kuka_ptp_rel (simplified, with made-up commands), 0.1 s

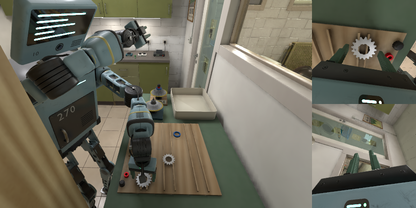R joints 130 -12 -82 73 108 -8 67, 322 356 578, 3 100 2, -54 0 84, 29. L joints 89 -9 -92 49 -97 83 -16, 516 -71 38, 0 0 -100, -96 -27 0, 84. Torso joints 508. Base. Camera 715 -392 688, -34 76 -55, 91 41 1

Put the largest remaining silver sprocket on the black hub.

L: PTP_REL {A1 -0.25, A2 -0.13, A3 -0.12, A4 -0.29, A5 -0.10, A6 -0.23, A7 -0.12}
